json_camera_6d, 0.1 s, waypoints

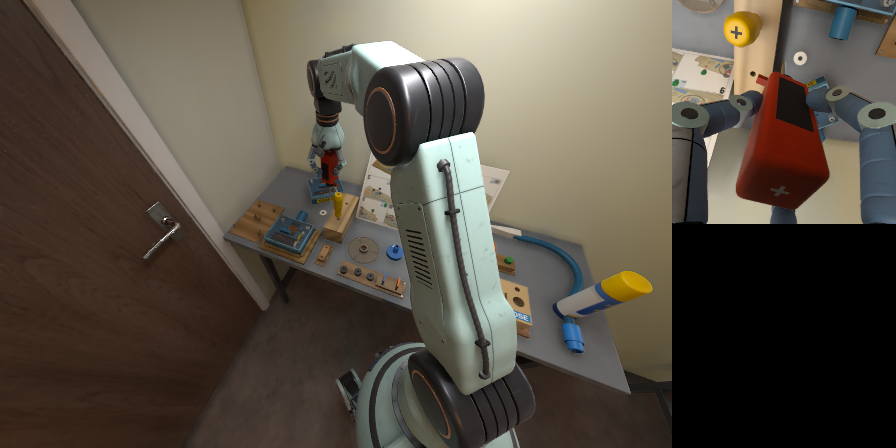R -22 -178 710, 0 62 78, -74 -52 42, 42, tips 0 -27 146, 26 15 146, -26 14 146. Base. Camera 690, 0 -63 -78
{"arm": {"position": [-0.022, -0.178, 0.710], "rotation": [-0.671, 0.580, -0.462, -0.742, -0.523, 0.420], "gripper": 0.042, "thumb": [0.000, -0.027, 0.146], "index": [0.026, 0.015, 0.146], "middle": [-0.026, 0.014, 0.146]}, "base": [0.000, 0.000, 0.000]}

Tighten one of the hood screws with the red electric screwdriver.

{"arm": {"position": [-0.083, -0.163, 0.700], "rotation": [-0.813, 0.453, -0.366, -0.582, -0.637, 0.506], "gripper": 0.027, "thumb": [0.000, -0.007, 0.138], "index": [-0.002, 0.000, 0.132], "middle": [0.001, 0.002, 0.132]}, "base": [0.000, 0.000, 0.000]}
